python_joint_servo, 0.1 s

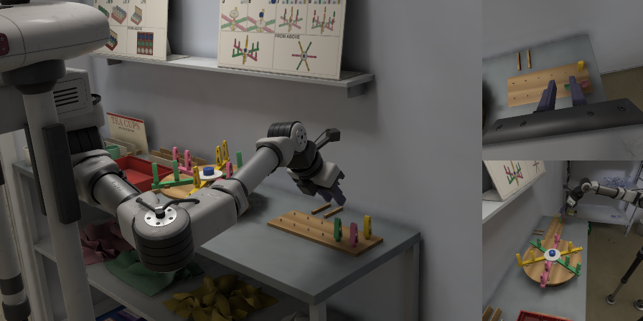R joints 104 77 -82 118 -107 65 15, 680 -312 117, 63 -2 -78, -2 -100 0, 26. Torso joints 610. Base. Camera -351 -1126 642, 65 70 -31, 71 -70 -7
arm.servo_j([1.816, 1.351, -1.436, 2.065, -1.874, 1.131, 0.262])
arm.gripper.move(0.026)
torso.move(0.610)
base.move(0.000, 0.000, 0.000)

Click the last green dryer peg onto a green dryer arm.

arm.servo_j([1.821, 1.320, -1.480, 2.044, -1.915, 1.099, 0.239])
